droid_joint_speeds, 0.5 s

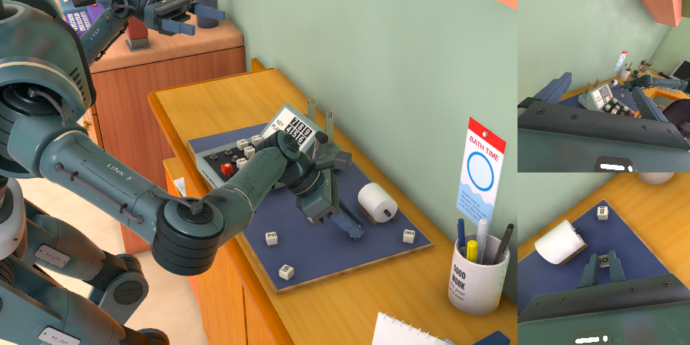R joints 63 53 -79 104 -149 74 81, 563 -301 789, 61 -26 -75, -39 -92 0, 18. L joints 6 44 9 138 -101 48 -6, 426 172 1039, 68 -73 -7, -73 -68 7, 110. Torso joints 299. Base. Camera 127 -1144 1524, 25 80 -55, 95 -32 -4

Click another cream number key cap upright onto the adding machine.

[0.08, 0.14, 0.05, 0.23, 0.16, -0.07, -0.28, 0.90, 0.00, 0.00, 0.00, 0.00, 0.00, 0.00, 0.00, 0.00, 0.000, 0.000, 0.000, 0.000]
